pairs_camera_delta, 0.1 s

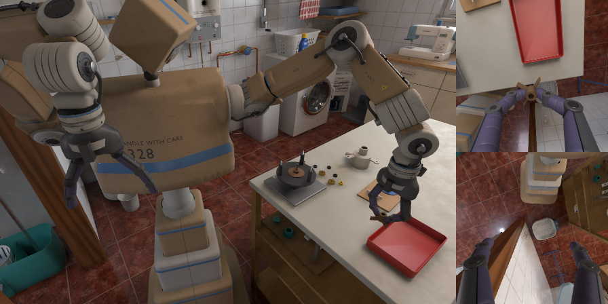R -217 81 476, 4 83 55, 98 -15 16, 126, tips 0 -74 146, 0 74 147. L 407 168 661, 5 84 55, 44 48 -76, 9, tips 0 12 144, 0 -14 146. Base. Camera 702, -5 -84 -55

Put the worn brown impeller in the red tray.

R: position x=+1 y=-1 z=+0 rotation rx=-0.1 ry=+0.1 rz=-0.1 | L: position x=+0 y=+0 z=+0 grip=-9 thumb thumb_x=+0 thumb_y=-39 thumb_z=-28 index index_x=+0 index_y=+55 index_z=-57 | base forward=+31 left=+4 turn_left=+2.8
